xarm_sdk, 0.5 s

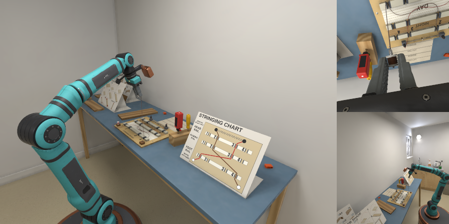R 464 41 348, 37 -10 -93, 26 97 0, 17. Base. Camera -344 -758 662, 76 54 -36, 58 -81 2
arm.set_servo_cartesian([463.6, 40.5, 348.5, -179.8, 22.3, 165.2])
arm.set_gripper_position(131)
base.move(0.0, 0.0, 0.0)

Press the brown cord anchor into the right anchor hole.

arm.set_servo_cartesian([418.4, 64.0, 304.8, -180.0, 22.2, 165.2])
arm.set_gripper_position(0)
base.move(0.2, 0.1, 0.0)
